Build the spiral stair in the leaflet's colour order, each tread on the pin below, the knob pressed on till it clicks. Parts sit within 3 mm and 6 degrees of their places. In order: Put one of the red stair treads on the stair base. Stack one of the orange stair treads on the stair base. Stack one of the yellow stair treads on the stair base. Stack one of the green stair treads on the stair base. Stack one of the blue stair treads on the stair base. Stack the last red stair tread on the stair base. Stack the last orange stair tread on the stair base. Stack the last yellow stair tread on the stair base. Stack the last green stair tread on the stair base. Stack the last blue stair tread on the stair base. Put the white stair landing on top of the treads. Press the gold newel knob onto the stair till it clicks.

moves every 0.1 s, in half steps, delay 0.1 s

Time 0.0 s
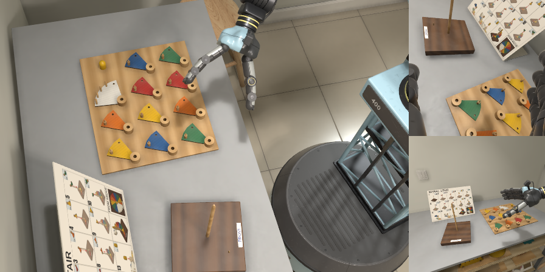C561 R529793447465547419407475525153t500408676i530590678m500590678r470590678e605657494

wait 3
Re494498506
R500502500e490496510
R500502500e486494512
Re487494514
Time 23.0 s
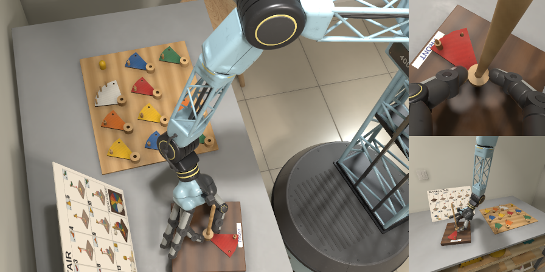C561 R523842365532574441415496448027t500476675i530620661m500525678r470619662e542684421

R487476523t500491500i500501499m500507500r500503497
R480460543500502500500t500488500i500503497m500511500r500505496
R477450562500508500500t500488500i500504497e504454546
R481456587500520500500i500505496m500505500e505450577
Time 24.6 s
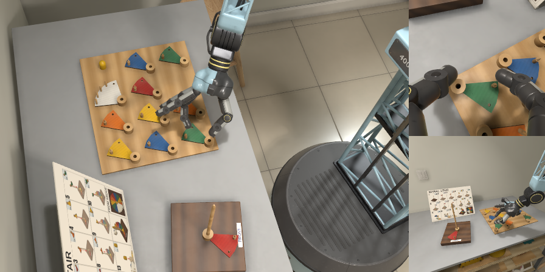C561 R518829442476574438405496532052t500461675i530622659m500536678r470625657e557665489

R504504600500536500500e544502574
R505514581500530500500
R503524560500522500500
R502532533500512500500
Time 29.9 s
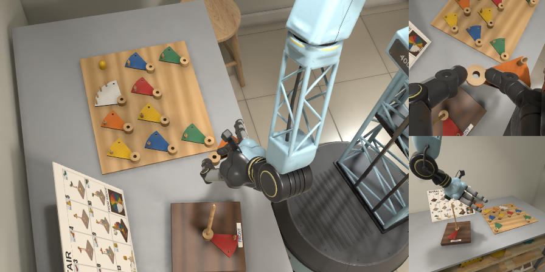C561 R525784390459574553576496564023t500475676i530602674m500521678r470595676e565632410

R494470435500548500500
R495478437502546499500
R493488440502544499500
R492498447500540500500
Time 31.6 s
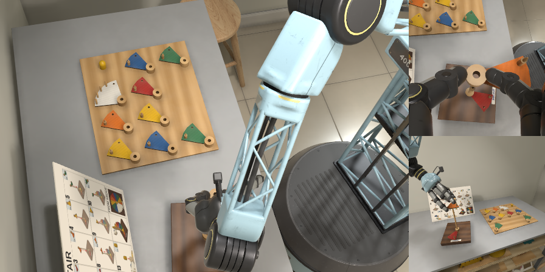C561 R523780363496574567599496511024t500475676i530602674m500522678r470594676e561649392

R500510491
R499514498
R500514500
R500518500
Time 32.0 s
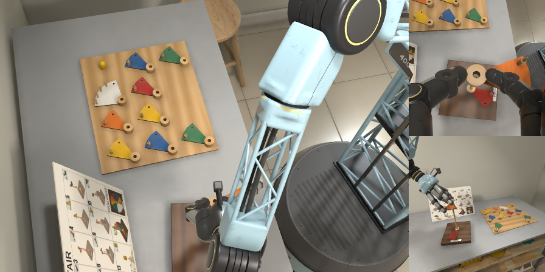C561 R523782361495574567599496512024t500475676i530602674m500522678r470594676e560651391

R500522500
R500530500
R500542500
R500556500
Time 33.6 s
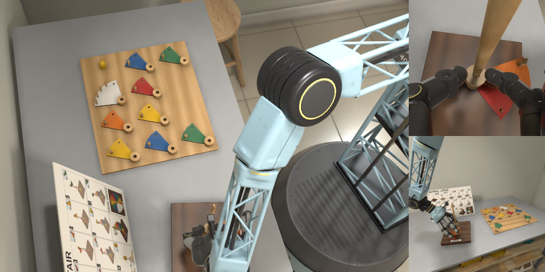C561 R523832361495574567599496512023t500475675i530602674m500521678r470594676e553691381

R500510500t500508498m500489497
R500502500t500506499i500505497m500492498
Rt500506498
Rm500491497
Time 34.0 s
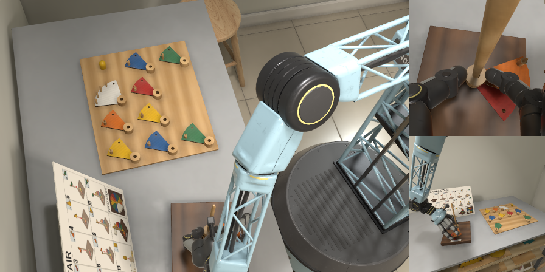C561 R523834361495574567599496512024t500474676i530604673m500521678r470594676e553692380

Ri500503498
hold
R500502500500496500500
R500504500500494500500
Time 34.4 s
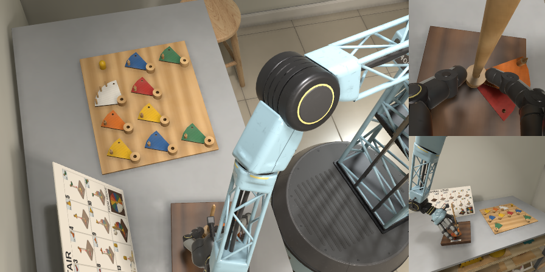C561 R523834361495574567599496512024t500475676i530606672m500521678r470594676e554692380

R503508501
R501510502
R500510500
R500510500
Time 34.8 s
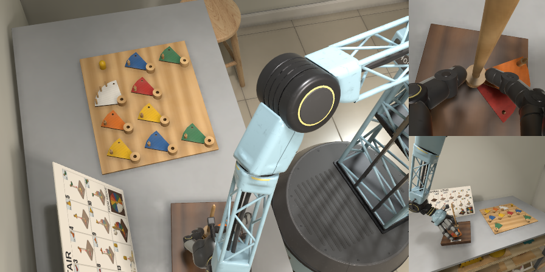C561 R523836361493574567599496515024t500474676i530606672m500521678r470594676e554693380

R500510500
R500510500
R500508500
R500500500t500508497m500488496
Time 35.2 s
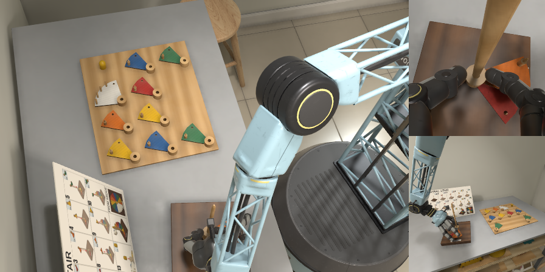C561 R523837361493574567599496515024t500474676i530606672m500521678r470594676e554694379

hold
hold
hold
hold
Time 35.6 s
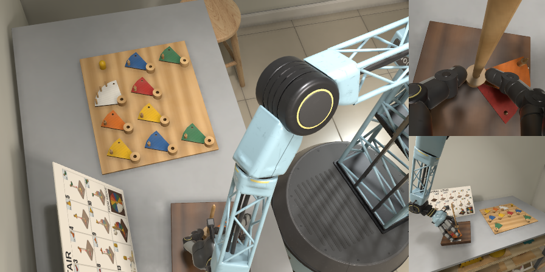C561 R523837361493574567599496515024t500475675i530606672m500521678r470594676e554694380

hold
R500498500t500505499i500501499m500493498
Rt500501500i500501500m500499500
R500496500t500499500i500501500m500501500
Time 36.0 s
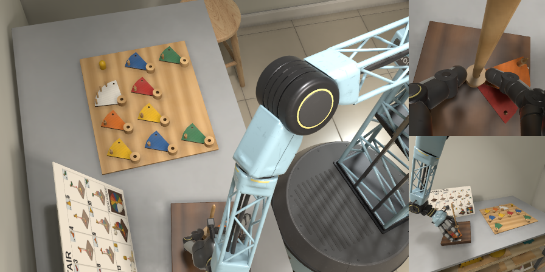C561 R523837361493574567599496515025t500474676i530604673m500522678r470594676e554694380

hold
R500496500t500499500
R502496499t500499500m500501500
R502486487t500496500m500504500
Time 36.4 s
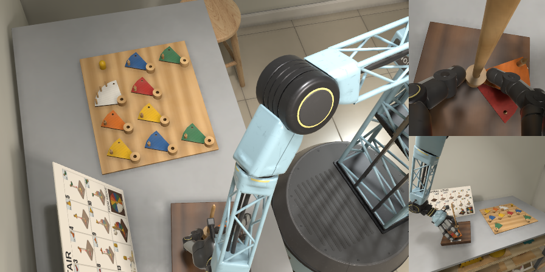C561 R523836361493574567599496515028t500473676i530605672m500523678r470594676e554693380

R504474473t500491500i500509494m500510500r500514493
R510452460500492500500t500488500i500514489m500512500r500517491
R518440461500484500500t500491500i500511492r500517490
R528442476500470500500t500496500i500509493m500505500r500516489
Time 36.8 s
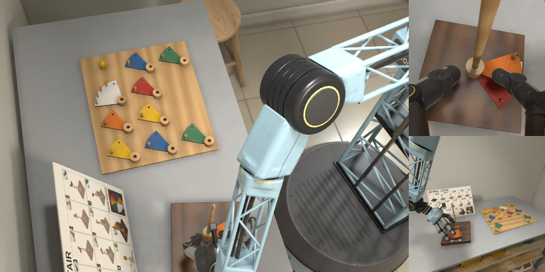C561 R525829355490574566598496518047t500464676i530614666m500533678r470608670e555690378

R535454497500458500500i500508493r500514490
R537464514500452500500i500506495r500510492
R536470521500452500500i500504496
R537476526502454499500i500505496
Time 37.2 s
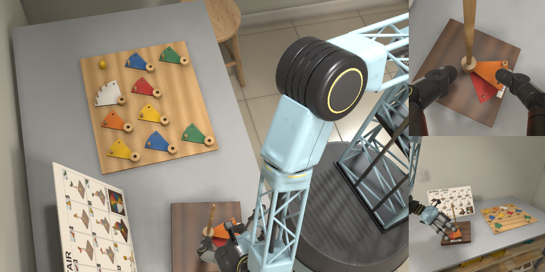C561 R532820355469574559586497550052t500461676i530622660m500536678r470623658e560671376

R536482528502454499500r500501499
R535488531500454500500
R533492537500454500500i500501499
R523500547500454500500e507468510
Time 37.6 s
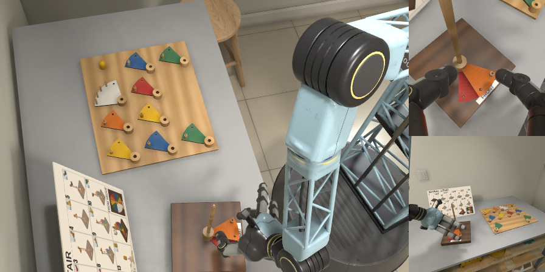C561 R538817360453574548568496573052t500461676i530625657m500536678r470624657e564662375

R508506557500452500500e499478519
R489510572500452500500e487484534
R476510581500454500500e478490548
R464510585500456500500e469494564
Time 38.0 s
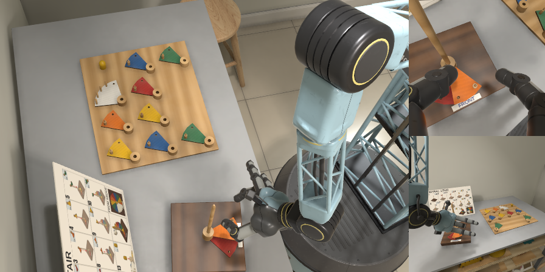C561 R537819375438574527535496593052t500461676i530625657m500536678r470624657e562656382

R458510586500456500500
R455510585498456501500
R454510584498458501500
R452510585498458501500
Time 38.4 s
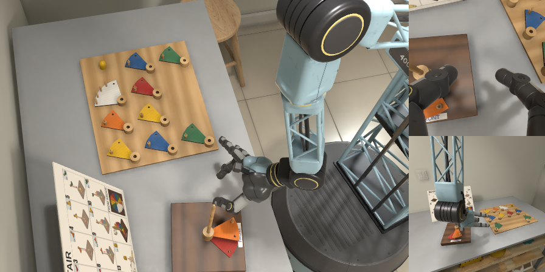C561 R529821391433574507505496600052t500461676i530625657m500536678r470624657e555656398

R451508583498458501500
R452508585498458501500
R452508585498458501500
R450510584498458501500
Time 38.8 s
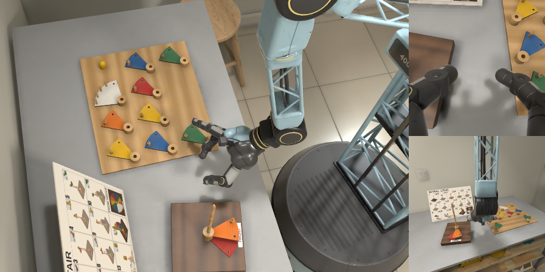C561 R520823408434574486475496597052t500461676i530625657m500536678r470624657e549657422

R450510584498458501500
R451508583500460500500e497504622
R452508580500462500500e503504616
R452506576498462501500e508506612
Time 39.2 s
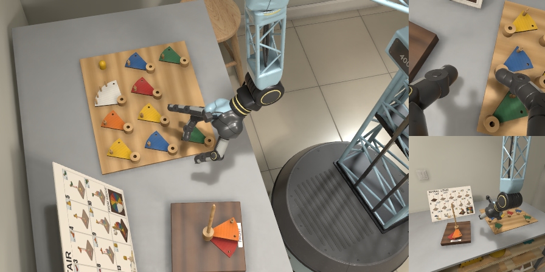C561 R511825423441575469449495586052t500461676i530625657m500536678r470624657e548658446

R453508573497464499500
R454506570498464501500
R456506569498466501500e509516577
R455506568500466500500e499524532
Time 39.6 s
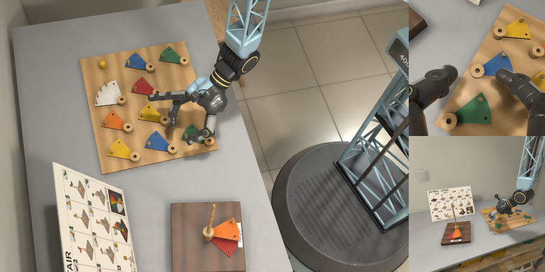C561 R503827438451574454429496570052t500461676i530625657m500536678r470624657e550661465

R451510569500464500500e485536490
R450514572500462500500e482548487
R459522567500466500500e483556502
R469530557500472500500
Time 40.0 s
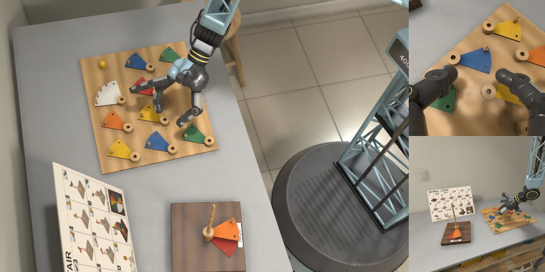C561 R494830452465575443413497549052t500461676i530625657m500536678r470624657e547670465

R481534533501484502500
R491534509501494502500
R499522498
hold
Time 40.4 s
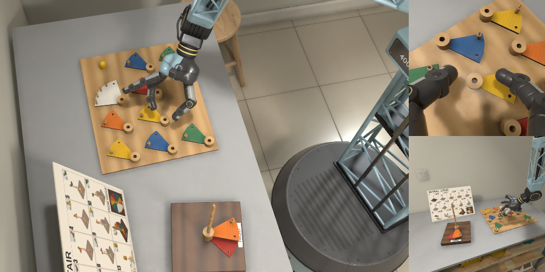C561 R492836456470575441409497542052t500461676i530625657m500536678r470624657e546677466

R498500501
hold
Rt500502500m500498500
R500510500t500505500m500495500
R501524502t500505500m500495500
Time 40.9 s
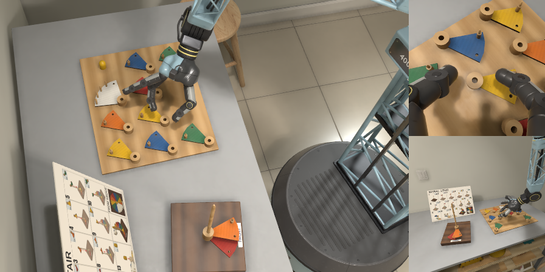C561 R492836456469574441410496543050t500462676i530625657m500535678r470624657e545679466

R501536502t500505500m500495500
R501538502t500505500m500495500
R500534500t500505500m500495500
R500528500t500505500m500495500
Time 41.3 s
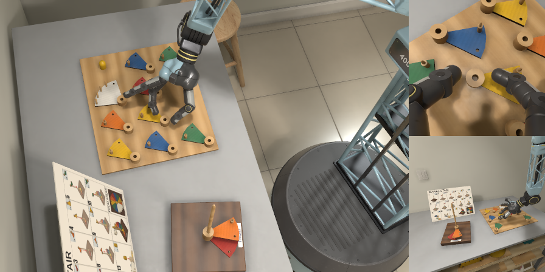C561 R492843456469574441410496542040t500467676i530625657m500530678r470624657e545684467

R500522500t500505500m500495500
R502516499t500505500m500495500
Rt500505500m500495500
Rt500505500m500495500
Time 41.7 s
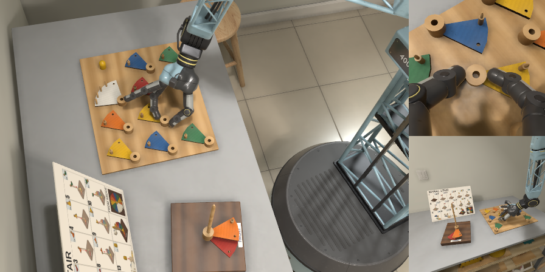C561 R492848456469574441410496542028t500473676i530625657m500524678r470624657e544689468

Rt500501500m500499500
Rt500505498i500498502m500492497r500498502
Rt500510496i500494505m500484494r500493506
R500484500t500512496i500493506m500482493r500493506
R500460500500502500500t500507497i500493506m500489496r500492506
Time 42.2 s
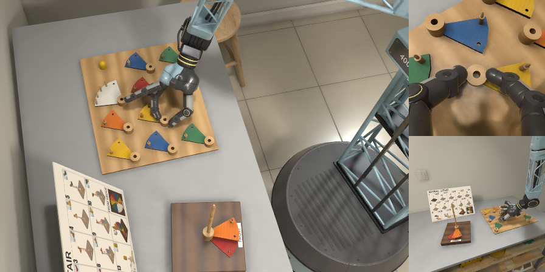C561 R492848456469575441410496543023t500476676i530621660m500522678r470621661e544688468

R504434491500506500500t500506498i500492506m500490497r500492506
R512418475500512500500t500505498i500492506m500491497r500492506
R522414452500524500500t500506498i500492506m500490497r500492505
R529418432499536498500i500492505r500492505e526390477
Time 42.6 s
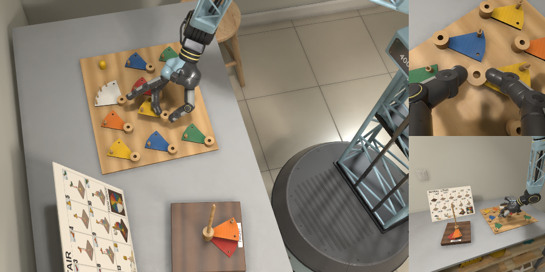C561 R493836454466574443412496547023t500475676i530613666m500522678r470612667e546677466

R534432425499540498500t500508498i500495503m500488496r500492505e530404493
R534442427499538498500t500509497m500486495r500492505e528422494
R534452432499536498500t500510497i500496502m500485495
R531454431500534500500t500509497i500495503m500486495
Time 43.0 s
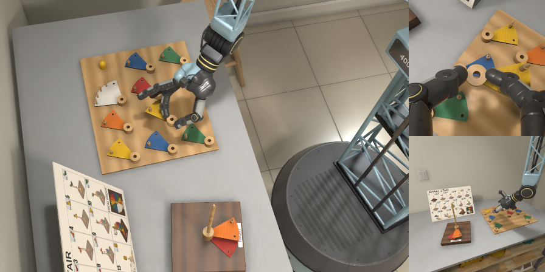C561 R499820439451575455430496571023t500476676i530606671m500521678r470601674e552653460

R531452427500536500500t500511497i500495503m500484494
R529450428500538500500t500512496i500496502m500482493
R529452428500540500500t500513495i500498501m500480492
R528452426500540500500
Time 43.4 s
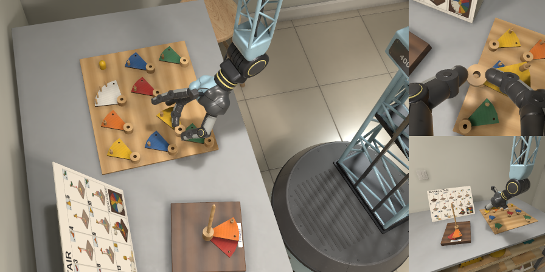C561 R506810425441575469451497587023t500476676i530600674m500521678r470599675e555642441

R528452426500542500500i500498501
R526452429501542502500t500512496e542454364
R522456431503540501500
R520458432503538501500
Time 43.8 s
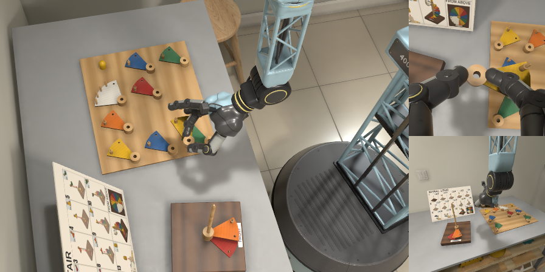C561 R511800410435575488478497598022t500476675i530598675m500521678r470599675e564632416

R520458435500538500500
R517458439501538502500
R514460438503538501500
R515464440503536501500
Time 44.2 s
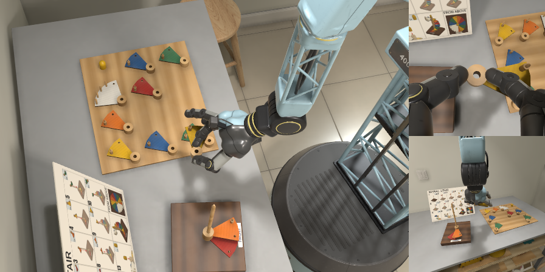C561 R515793400434575503501497600022t500476675i530598675m500521678r470599675e573626400

R514464442500534500500
R511466449500532500500
R509468450501530502500
R509472450503528501500
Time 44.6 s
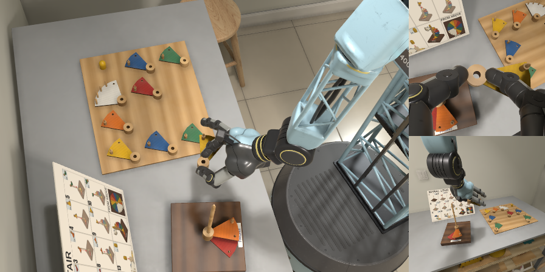C561 R519785388437575521528497596022t500476675i530598675m500521678r470599675e590620379

R507474451503528501500
R507474449500530500500e521498480
R506476447500534500500e494500506
R505482450500536500500e483508507
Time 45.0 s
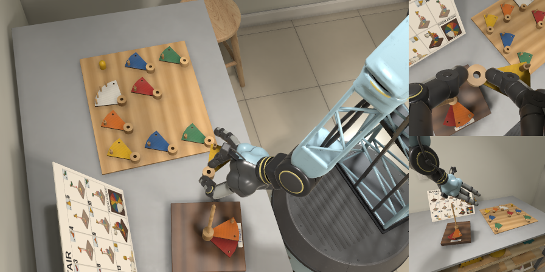C561 R522779378442575534547497588022t500476675i530598675m500521678r470599675e596619375

R501494456500532500500
R500504462502528499500
R497508474502522499500
R496508484500514500500
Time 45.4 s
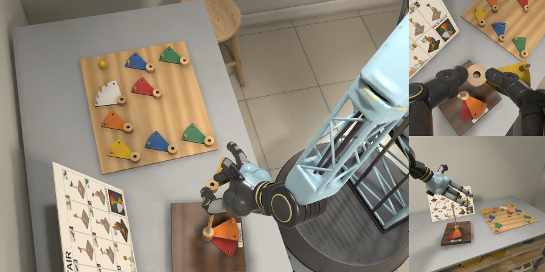C561 R523778370450575545564496577022t500476675i530598675m500521678r470599675e593622373

Rt500511496i500499500m500481493
R499500498500502500500t500507498m500487496
Rt500504499i500499500m500491497
Ri500498501
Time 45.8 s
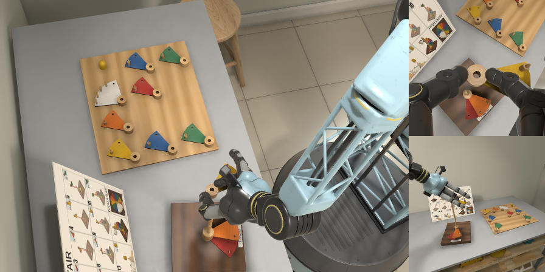C561 R522779368454575548569496572023t500476676i530597676m500522678r470599675e591625372

R503500496t500505498
R507502483
R509504470
R510504467500502500500
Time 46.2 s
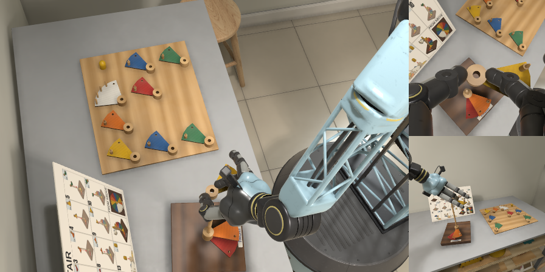C561 R523779366454575548569496573024t500475676i530595677m500521678r470599675e592625371

R509504475
R505506488
R501512497
R500516500
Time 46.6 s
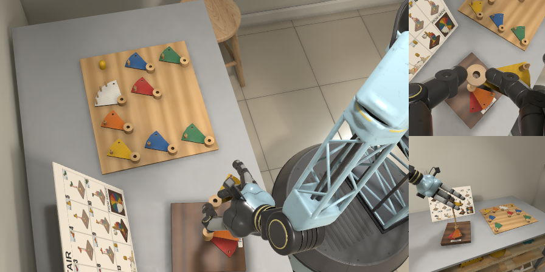C561 R524780362454574548569496572024t500475676i530595677m500521678r470599675e592627369

R500518500
R500522500
R498528501
R498542501
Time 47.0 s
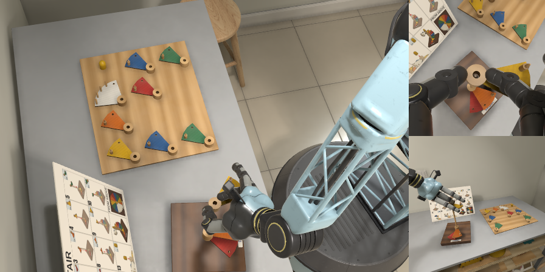C561 R524784362454575548569496572024t500475676i530595677m500521678r470599675e591629367

R500556500
R502572499
R502582499
R500590500t500506498
